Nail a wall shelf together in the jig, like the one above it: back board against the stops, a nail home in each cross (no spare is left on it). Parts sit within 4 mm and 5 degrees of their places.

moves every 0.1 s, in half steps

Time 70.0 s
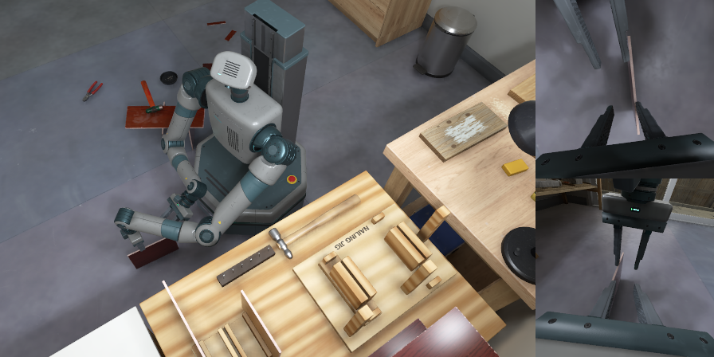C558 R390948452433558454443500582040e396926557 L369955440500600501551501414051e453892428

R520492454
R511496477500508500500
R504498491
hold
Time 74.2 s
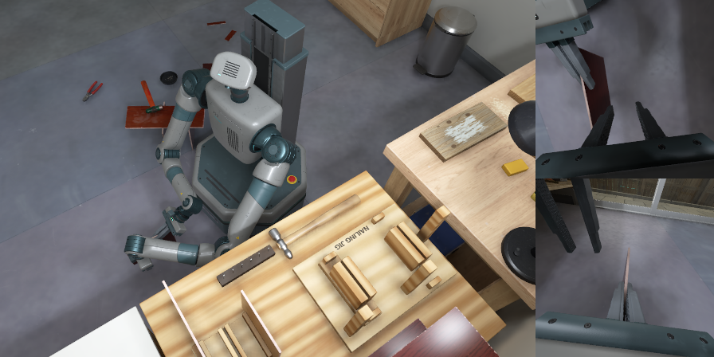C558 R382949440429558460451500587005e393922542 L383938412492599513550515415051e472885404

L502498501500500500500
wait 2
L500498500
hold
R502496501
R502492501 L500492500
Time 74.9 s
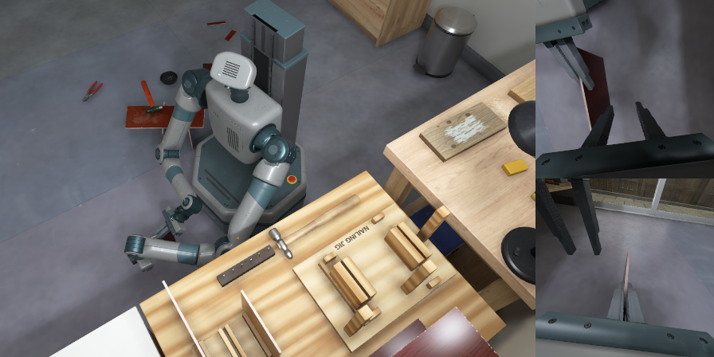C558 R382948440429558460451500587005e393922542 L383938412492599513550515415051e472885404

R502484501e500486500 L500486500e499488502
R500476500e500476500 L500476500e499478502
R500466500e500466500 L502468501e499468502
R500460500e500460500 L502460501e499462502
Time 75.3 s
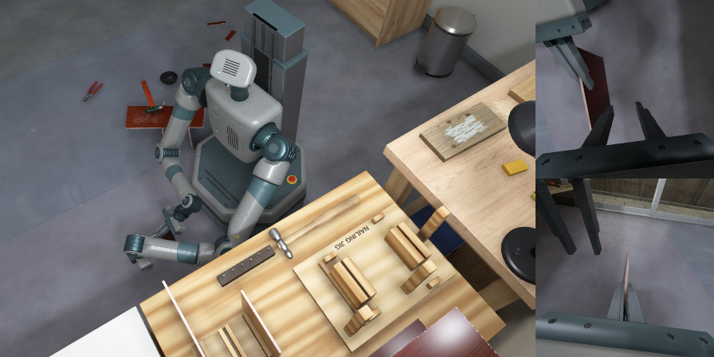C558 R382945440429558460451500587005e393919542 L383935412492599513550515415051e472882404

R500452500e500454500 L502452501e499454502
R500444500e500448500 L500444500e497448501
R500436500e498446499 L500438500e498444499
R502432501e499446497 L499434502e496442498
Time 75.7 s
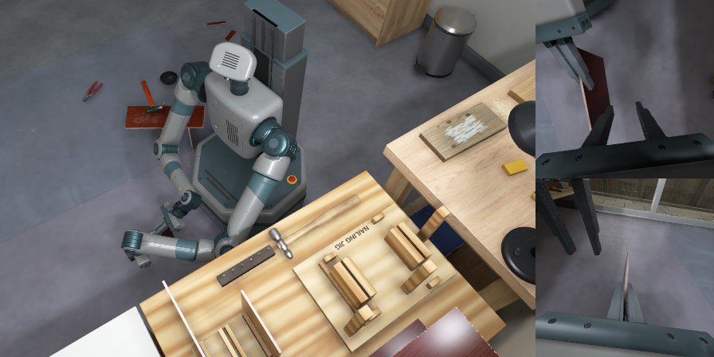C558 R382936440429558460451500587005e393910542 L383926412492599513550515415051e472874404

R502438501e499446497 L499438502e498444499
R502440501e498446499 L502440501e498446499
R499446502e500446500 L502444501e499448502
R499444502e500446500 L502444501e499448502
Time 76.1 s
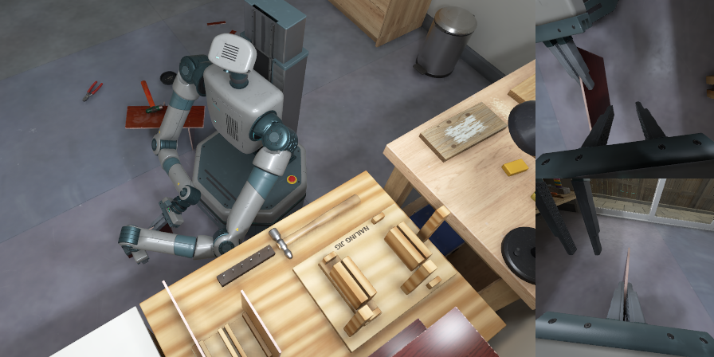C558 R382926440429558460451500587005e393901541 L384916412492599513550515415051e472864403

R499444502e500446500 L500444500e499446502
R500444500e500446500 L499444502e497446501
R500446500e500446500 L500446500e497446501
R500444500e500446500 L501444503e499446502
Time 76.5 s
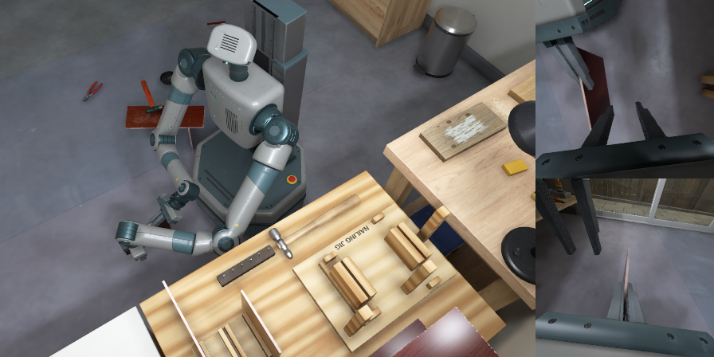C558 R382917440429558460451500587005e393892541 L383907412492599513550515415051e472855404

R502442501e500446500 L502442501e500446500
R502442501e500446500 L502444501e499446502
R502444501e500446500 L500446500e499446502
R500442500e500446500 L500444500e497446501
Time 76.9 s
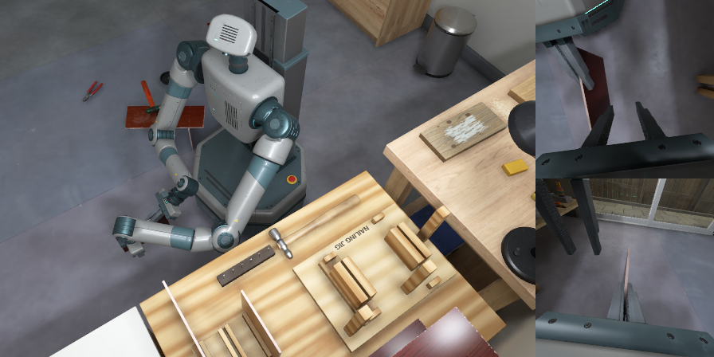C558 R382908440429558460451500587005e393883541 L384898412492599513550515415051e472846403

R500444500e500446500 L499444502e497446501
R500444500e500446500 L502444501e497446501
R500446500e500446500 L502446501e499446502
R502442501e500446500 L502444501e499446502
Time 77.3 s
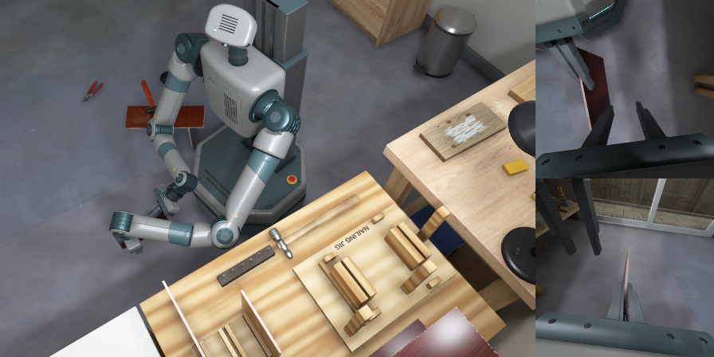C558 R382899440429558460451500587005e393874541 L384889412492599513550515415051e472837404

R502442501e500446500 L500444500e497446501
R501444503e500446500 L499444502e497446501
R499446502e500446500 L499446502e497446501
R499444502e500446500 L501444503e497446501
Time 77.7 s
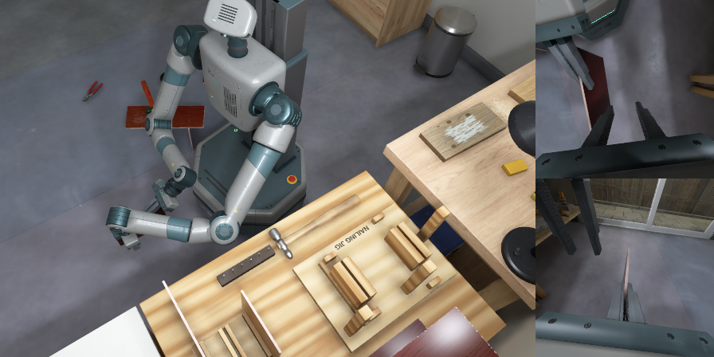C558 R382891440429558460451500587005e393865541 L383881412492599513550515415051e472828404

R500444500e500446500 L502444501e499446502
R502442501e501446498 L502442501e497446501
R502444501e500446500 L500444500e499446502
R502444501e500446500 L500444500e497446501
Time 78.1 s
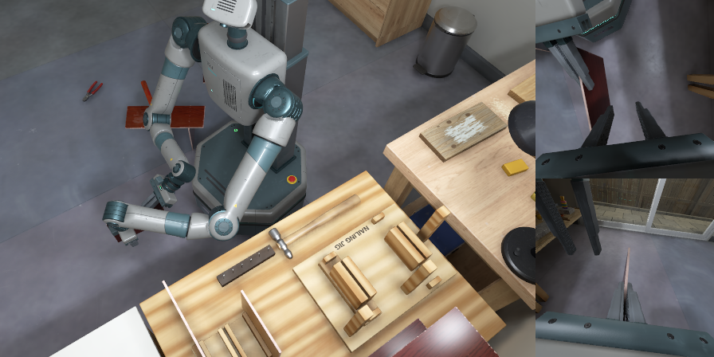C558 R382881440429558460451500587005e393856541 L384871412492599513550515415051e472819403

R500444500e498446499 L499444502e497446501
R500444500e498446499 L501444503e497446501
R500444500e498446499 L501444503e497446501
R501444503e500446500 L502446501e499448502
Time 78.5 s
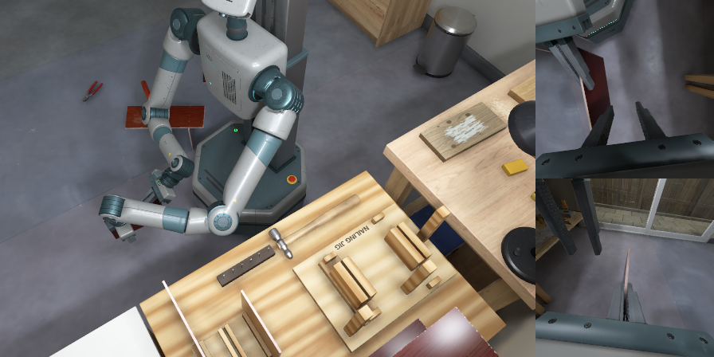C558 R382872440429558460451500587005e393847541 L383862412492599513550515415051e472810403

R501444503e500446500 L502446501e499446502
R501444503e500446500 L502446501e499446502
R500444500e500446500 L502444501e497446501
R500444500e501446498 L500444500e497446501
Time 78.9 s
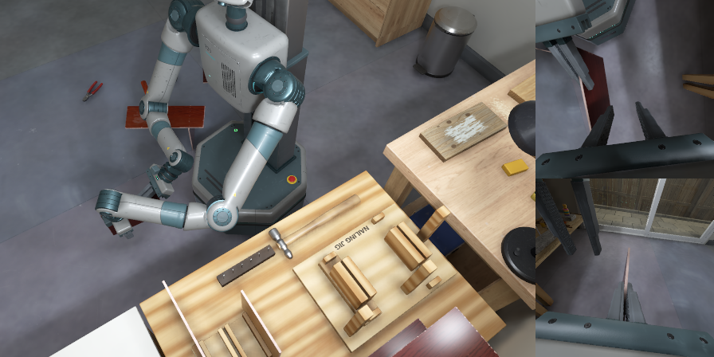C558 R382864440429558460451500587005e393838542 L383854412492599513550515415051e472801404

R500444500e501446498 L500444500e497446501
R502444501e500446500 L499444502e497446501
R501446503e500446500 L501446503e497448501
R501452503e500448500 L501452503e498450504
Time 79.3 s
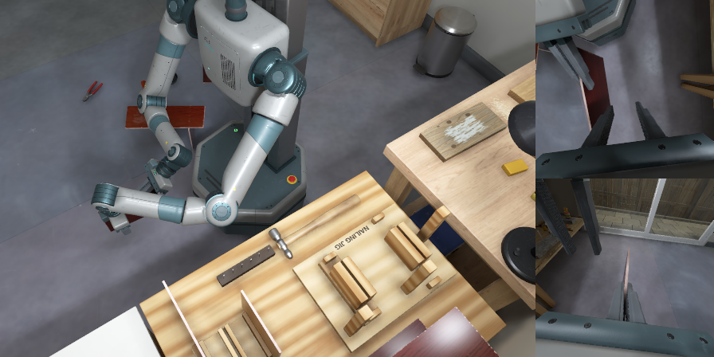C558 R382854440429558460451500587005e393829542 L383844411492599513550515415051e472792404

R501460503e501452503 L502460501e500456504
R500470500e502462501 L502470501e498466504
R500478500e500476500 L502478501e499476502
R500486500e500488500
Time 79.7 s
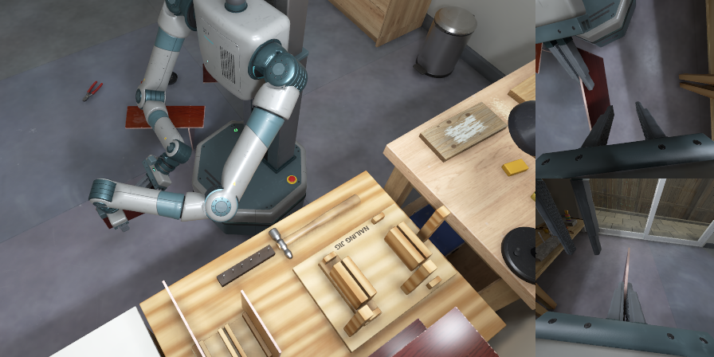C558 R382849440429558460451500587005e393822542 L384838412492599513550515415051e473786404

Re498494499
hold
hold
hold
R501494503 L499494502
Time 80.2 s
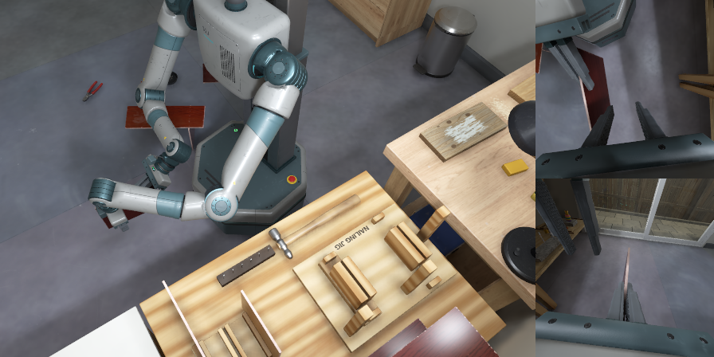C558 R382848440429558460451500587005e393822542 L384838411492599513550515415051e473785404

R501488503e501492498 L499488502e497492501
R502478501e501482498 L501478503e497482501
R502464501e501468498 L501466503e497468501
R502452501e499456497 L502454501e497456501
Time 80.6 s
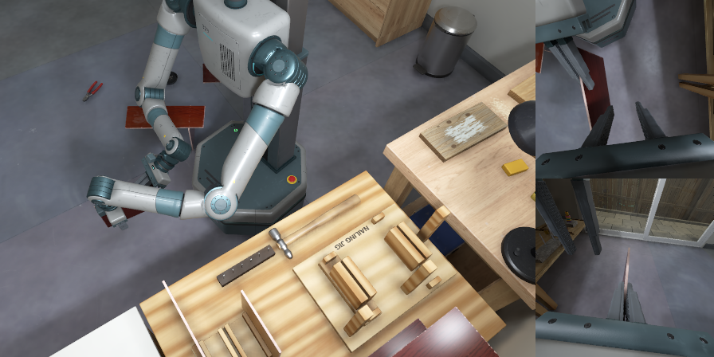C558 R382846440429558460451500587005e393819542 L383835412492599513550515415051e473783404

R501442503e499448497 L502442501e497448501
R499432502e497444496 L502432501e496442498
R499434502e497444496 L501434503e496442498
R500438500e497446496 L501440503e496444500
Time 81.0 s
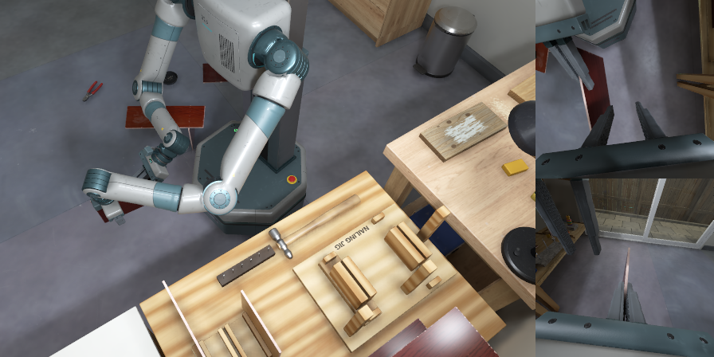C558 R382835440429558460451500587005e393811542 L383825411492599513550515415051e472773403

R502444501e499446497 L501444503e497446501
R502446501e501446498 L502448501e496448503
R502446501e500446500 L502446501e497446501
R502444501e500446500 L502444501e497446501
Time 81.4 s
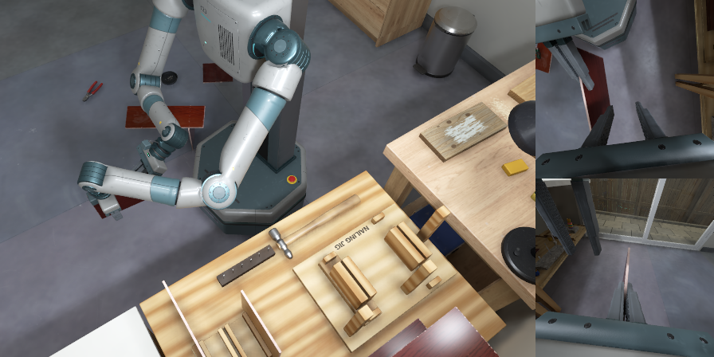C558 R382826440429558460451500587005e393802541 L384816411492599513550515415051e472765404

R501444503e500446500 L499444502e497446501
R501442503e500446500 L499444502e497446501
R501446503e500446500 L501446503e496446503
R502446501e498446499 L501446503e497446501
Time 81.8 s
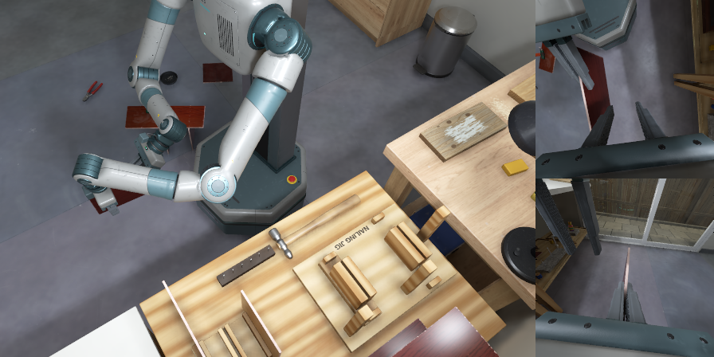C558 R382817440429558460451500587005e393793542 L383807411492599513550515415051e472756404

R502444501e499446497 L502444501e497446501
R500444500e499446497 L502444501e497446501
R500444500e500446500 L502444501e497446501
R499444502e500446500 L501444503e497446501
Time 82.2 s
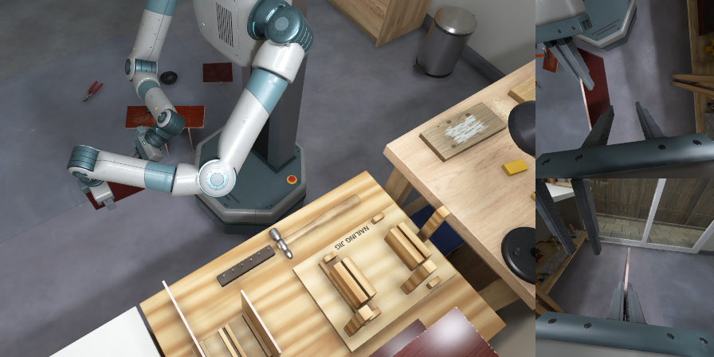C558 R382807440429558460451500587005e393784541 L383797411492599513550515415051e472747403

R501444503e500446500 L501446503e497446501
R501444503e498446499 L501446503e497446501
R501444503e499446497 L502444501e497446501
R502448501e498446499 L502448501e496448503
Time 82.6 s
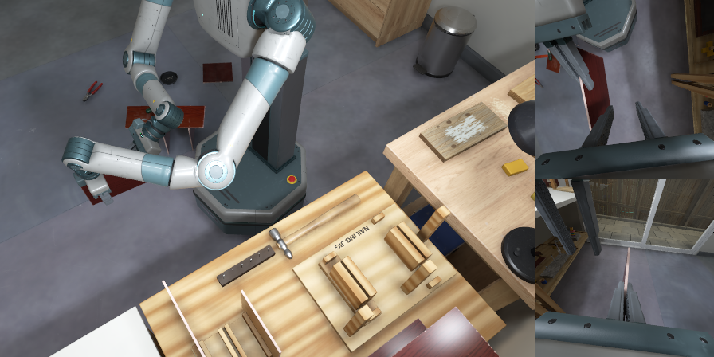C558 R382798440429558460451500587005e393775542 L383788411492599513550515415051e472738403

R502454501e502448501 L502454501e498450504
R502466501e502456501 L501468503e497460505
L501480503
R501490503
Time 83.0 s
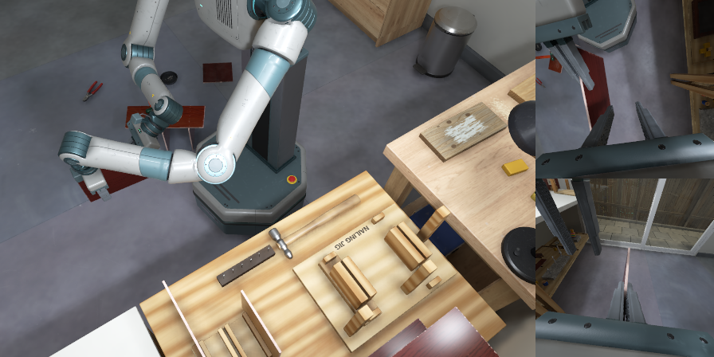C558 R382794440429558460451500587005e393767542 L384783412492599513550515415051e473731404

hold
hold
hold
hold
L505492503504506506506
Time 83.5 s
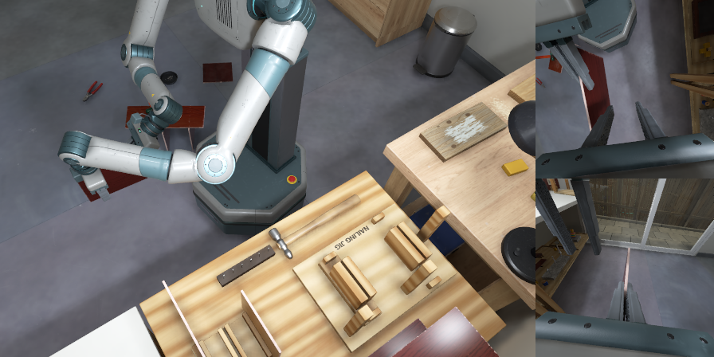C558 R382794440429558460451500587005e393767542 L383783411492599513550515415051e473731404

L512486503507512512500
L521480503514520522500
L525474503517526528500
L530470503520530532500
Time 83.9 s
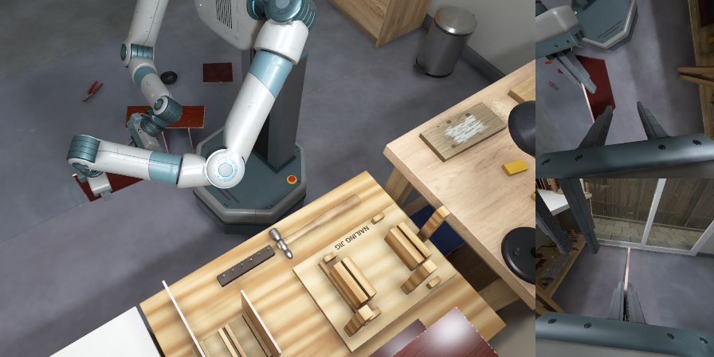C558 R382794440429558460451500587005e393767542 L386781412484597520540525412057e480732401

L531470504519532534500
L531468504521532535500
L531468504521532535500
L531466504522530533500
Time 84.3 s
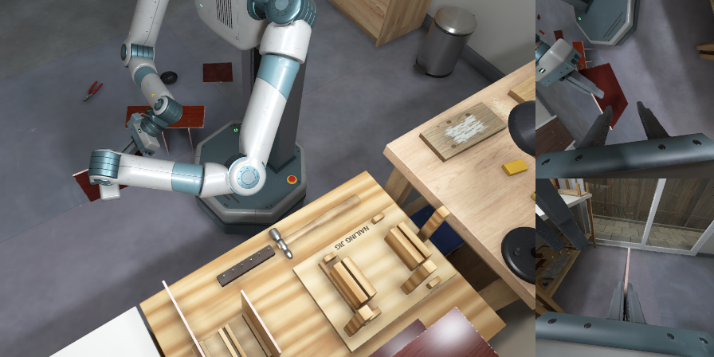C558 R382793440429558460451500587005e393767542 L391776412471589536517541411057e493735398

L533464505519530534500
L540462504517530535500
L547458500513530537500
L556450498507528541500
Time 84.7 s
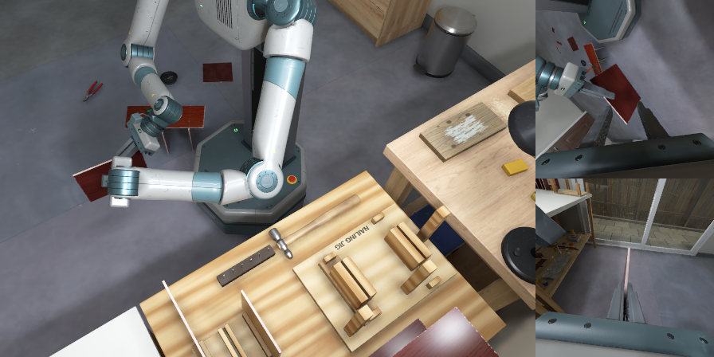C558 R382793440429558460451500587005e393767542 L397770412462578550492551414057e504737396

L564444495502524543500
L568440493496520545500
R501494503 L569440491492516545500e600512508
R499484497 L561444489486512547500
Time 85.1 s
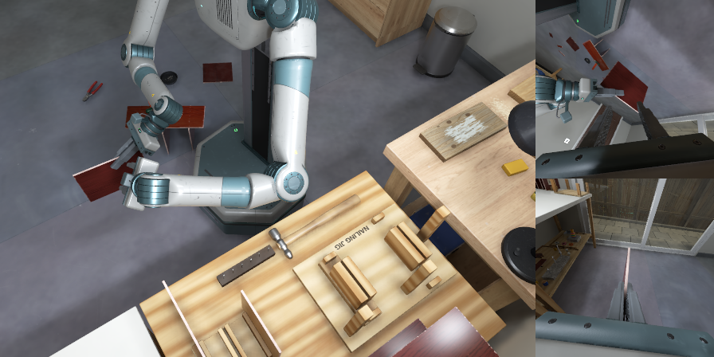C558 R382793440429558460451500587005e393767542 L408761410450567555469545416057e521739396

R496466494499498502500 L553450492486508547500
R494436484496494503500 L541456493486504547500
R492406476496492505500 L534462494486502547500
R488382470495490506500 L528464493484500548500
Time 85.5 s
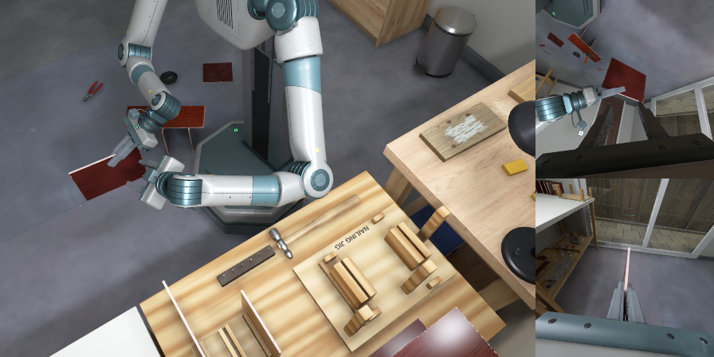C558 R382785437429556458449500586005e391765539 L416753409435555552456527415057e537742400

R486368464495490506500 L525466494484500548500
R486360464494488508500 L525466494484498548500
R487358463494488508500 L526468497484498548500
R486358464494488508500 L526468497484498548500
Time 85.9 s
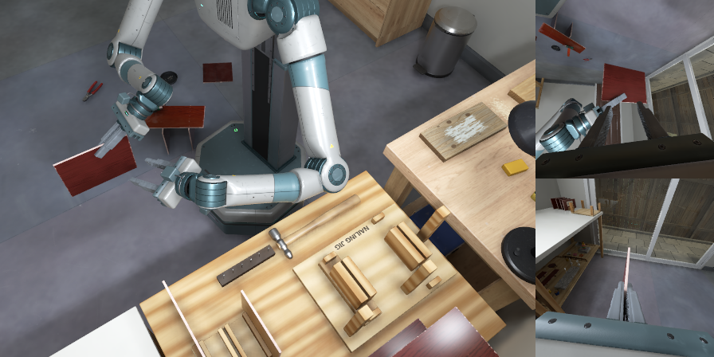C558 R379763431430553452443500582005e384758531 L420748407421540547452506413057e548746408

R487358463494488508500 L526466497484500548500
R487358463495488506500 L527464495482500547500e523546562
R485358462494490508500 L531464495480500546500
R487358463494490508500 L533464496478498545500
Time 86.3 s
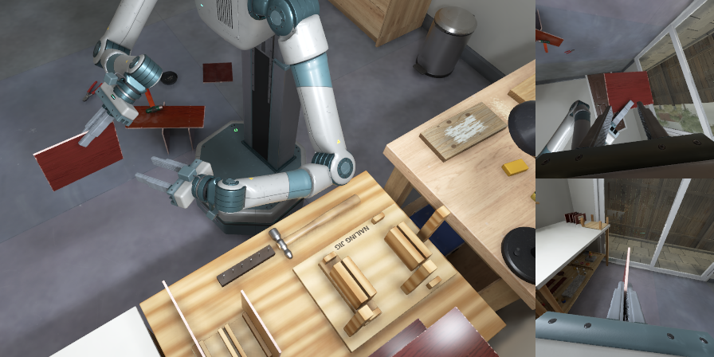C558 R377739424432549446438500578005e378749520 L425743406412522543453484413057e554753418

R486358464494490508500 L535464497475498543500
R488364465495488506500 L538462496471500542500
R488374470495488506500e480436450 L539462497468500540500
R492402476e485450462 L540462495465498536500
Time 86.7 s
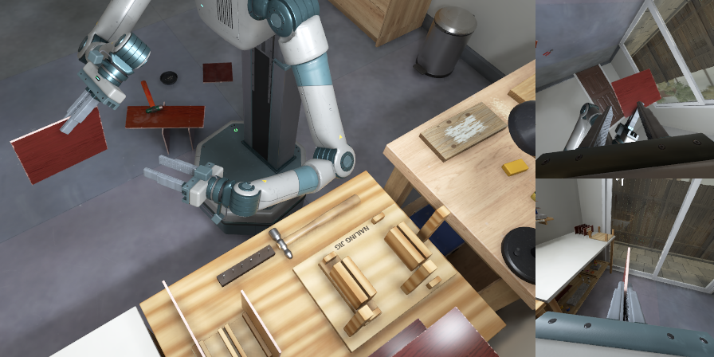C558 R375717418434545440433500574005e373736510 L431737404409506541461459417057e556759427

R494430484496494505500e492466474 L542464496464498534500
R496460494e494480486 L542462496461496530500
R498480499e495492496 L544464497458496527500
L544464497456496523500
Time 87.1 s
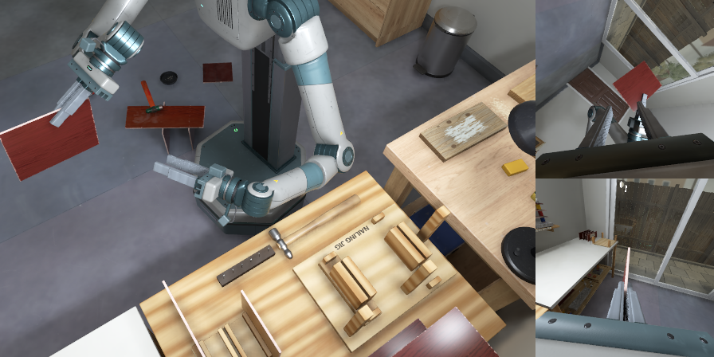C558 R374708416434543438431500572005e372732506 L438731403408498538472436428057e558762433

L545466495455494520500
L543466494454494518500
L543468494455492516500
L543468494453492515500
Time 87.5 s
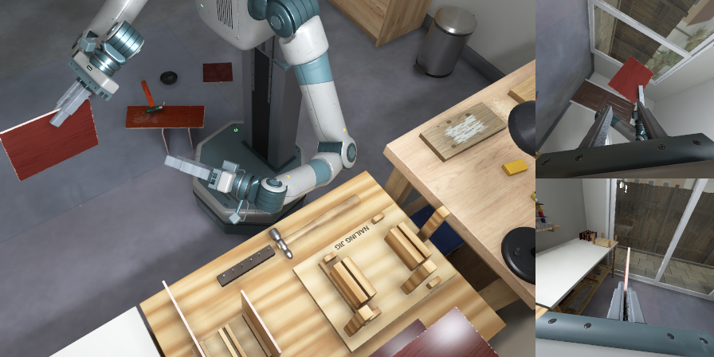C558 R374708415434542438431500572005e372732506 L446726402406497535482417448057e560762436

L543470494454492513500
L543468494452492512500
L543468494452490512500
L543468494452490512500
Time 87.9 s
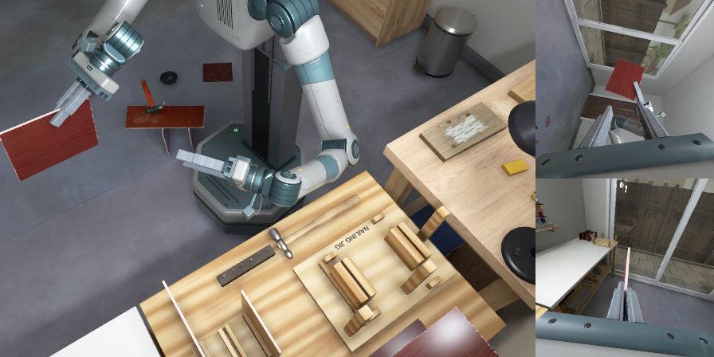C558 R374708415434542438431500572005e372732506 L453721400405499531491404472057e563762438

L542468496454492513500
L538472496459492511500
L529478496467494509500
L519486498480496506500
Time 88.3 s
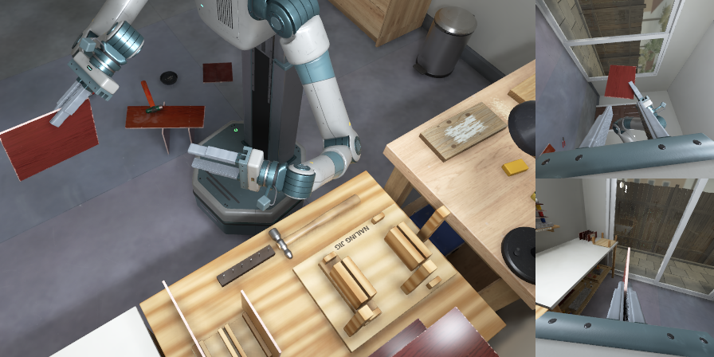C558 R374708415434542438431500572005e372732506 L460716399403500526499400496057e564762440

hold
hold
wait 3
R502496505 L499498506
R501496507
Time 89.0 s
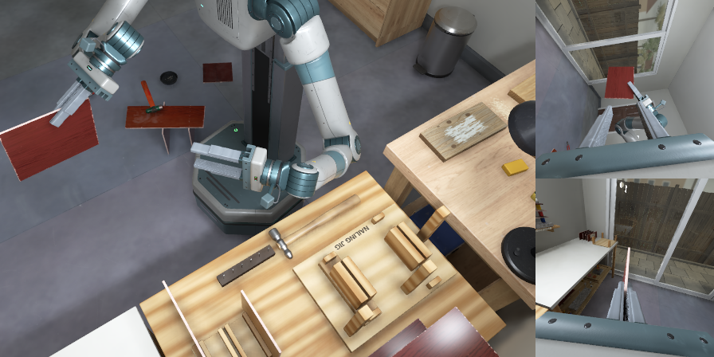C558 R374708416434542438431500572005e372732506 L461716398403500525500400500057e564763441

hold
L500496504
hold
hold
B500500502
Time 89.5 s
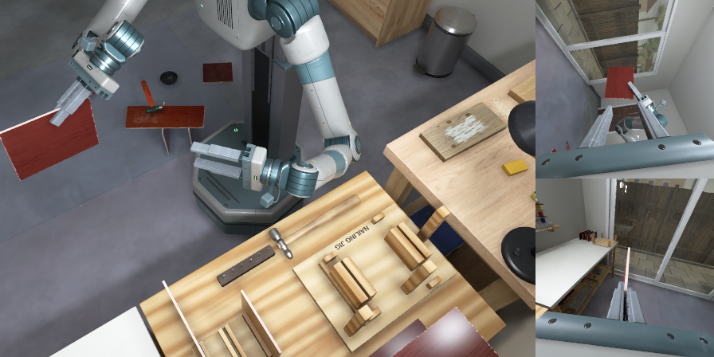C558 R374708416434542438431500572005e372732506 L461715399403500525500400500057e564763441

B501500507
B503499515
B505498523
B507498530
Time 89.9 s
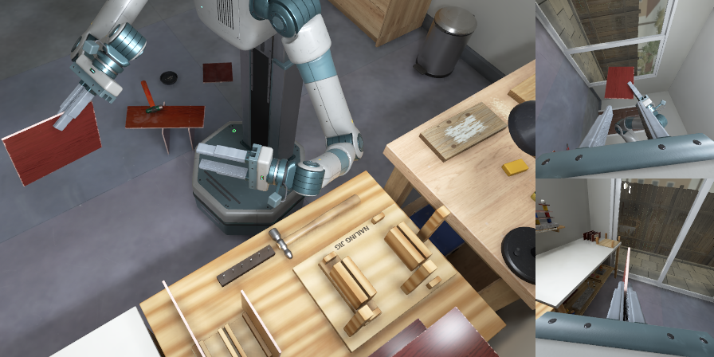C558 R378708411437542435428500570005e372732501 L465715397402500522500400500057e567763443

B508497537
B510497545
B511497552
B512497558
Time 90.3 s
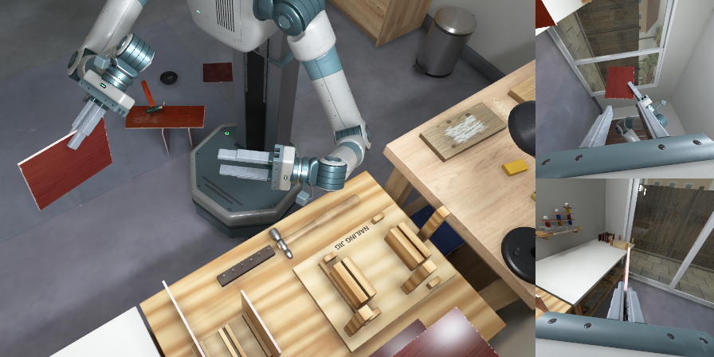C558 R390708396445542428420500560005e374732484 L479715393400500509500400500057e574763451

B513496564
B515495570
B516495574
L498498504 B516495578
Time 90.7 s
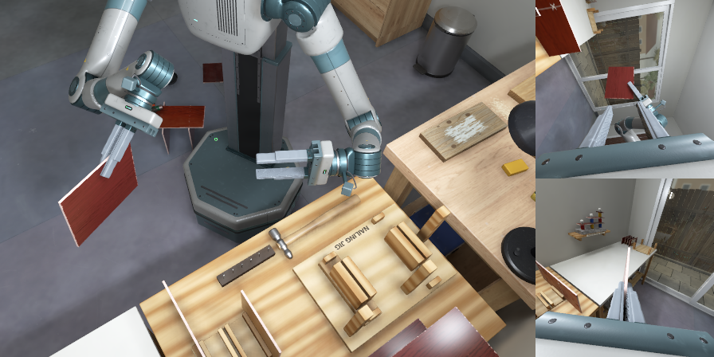C558 R415708376461542418410500543005e381732459 L502715390401500490500400500057e584763466

B517496581
B518495584
B518495585
B518495587
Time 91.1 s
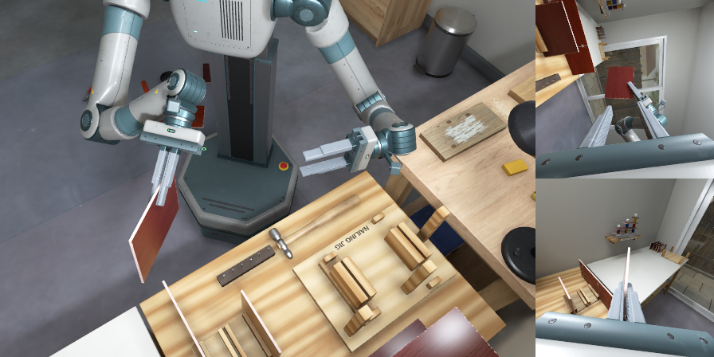C558 R449708358481542411402500521005e396732431 L530716393406500466500400500057e592763487

B518495587
B519495587
B518495586
B518495585
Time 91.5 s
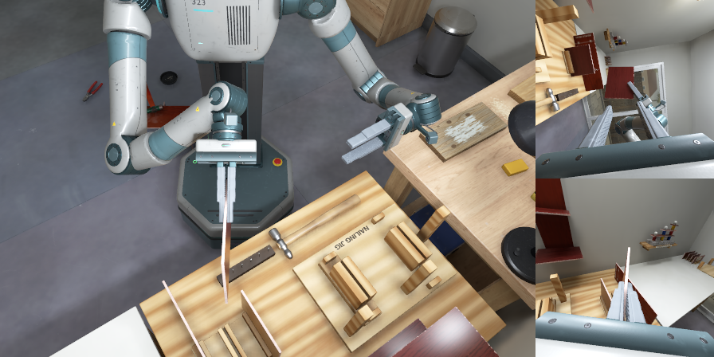C558 R483708349501542409400500499005e419732407 L555715401416500446500400500057e594763509

B517495582
B517495579
B516496575
B515496570
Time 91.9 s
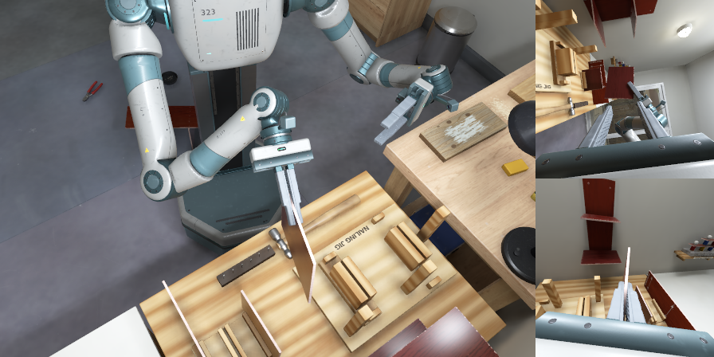C558 R525708349525542413404500473005e444732390 L580715418433500426500400500057e591763530

B513496565
B512496559
B511497553
B510497547
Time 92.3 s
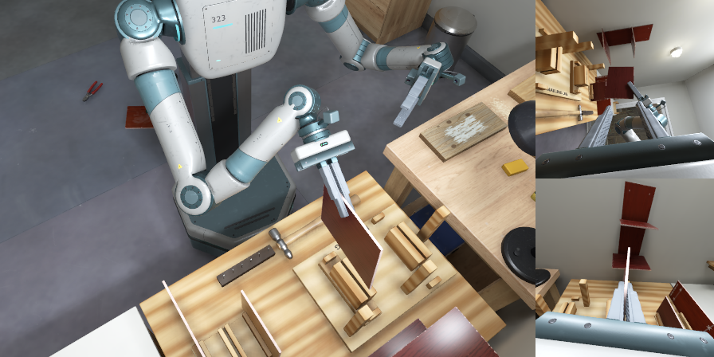C558 R552708355539542418410500456005e466732381 L595715433446500416500400500057e586763544

B508497540
B507497532
B505498524
B504499517
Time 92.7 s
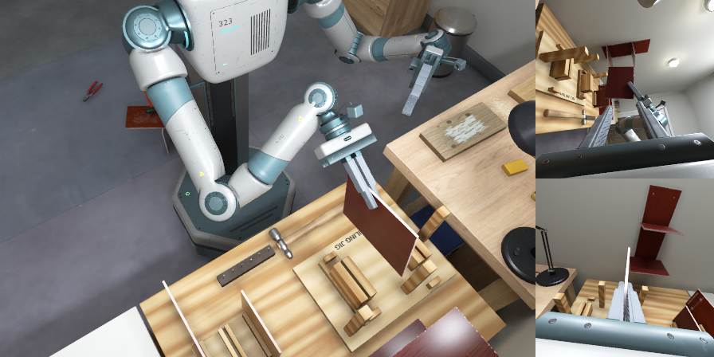C558 R567708361547542423415500448005e478732378 L602715442455500411500400500057e582763552

B502500509
hold
hold
hold
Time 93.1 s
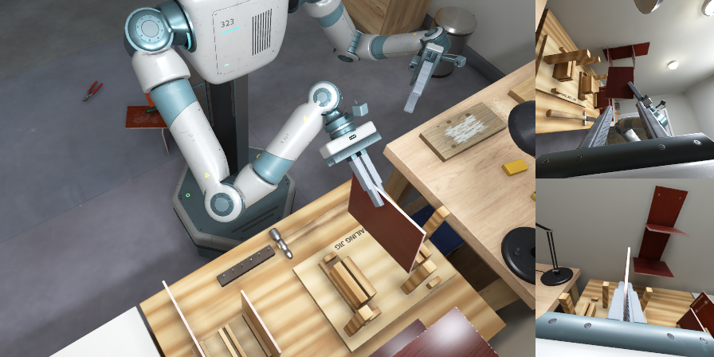C558 R570708362549542424416500446005e481732377 L603716444457500410500400500057e581763553

R506500510500500500500
R522506519502500501500
R547512540505500503500
R570520558506498505500
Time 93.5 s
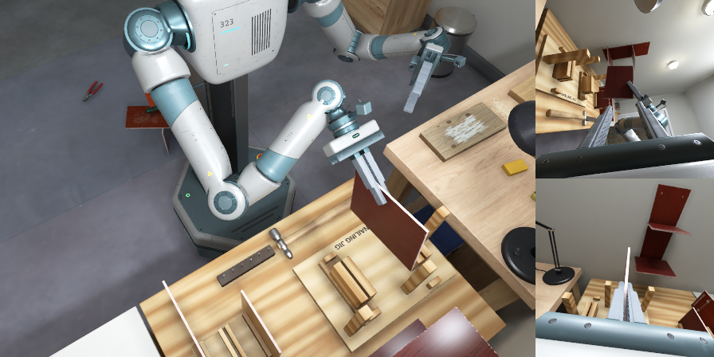C558 R573709364548544424416500446005e484731379 L603715443457500410500400500057e581763553

R589528574508498506500
R599540576510498507500
R598560560514498507500e569504569
R591582537515498510500e549514564
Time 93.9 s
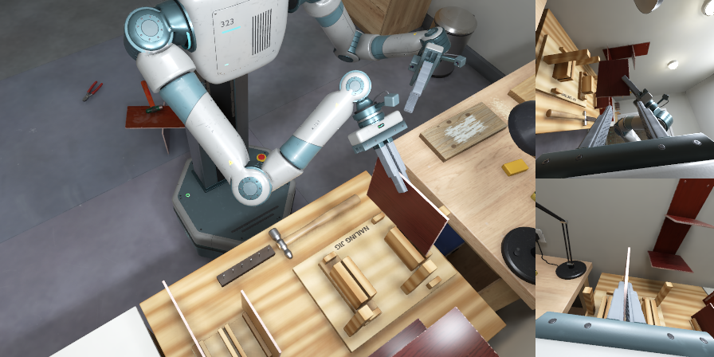C558 R589716376546550427416499446005e497730389 L603716444457500410500400500057e581763553

R577590510514498507500
R562586490511498505500
R550576475
R541566464
